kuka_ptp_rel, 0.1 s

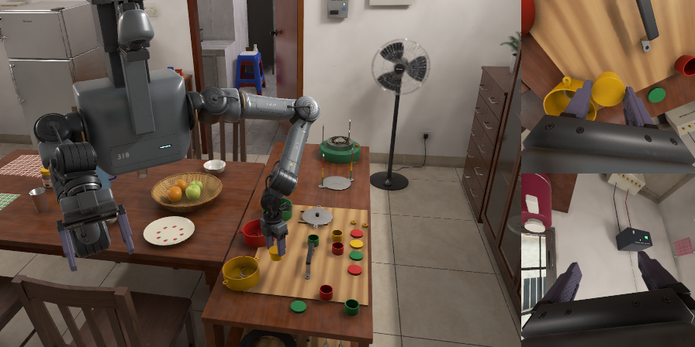R joints 50 -3 2 103 -16 -101 13, 674 -225 621, 78 0 -62, 0 100 0, 94. L joints 40 80 -88 124 -52 -34 45, 238 374 132, 3 4 -100, 97 22 4, 52. Torso joints 560. Base. Camera 1439 -258 1144, -80 39 -46, 45 89 -3

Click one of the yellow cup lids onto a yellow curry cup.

L: PTP_REL {A1 -0.31, A2 -3.42, A3 0.10, A4 1.78, A5 -3.47, A6 -3.31, A7 6.00}
L: GRIP(42.3)
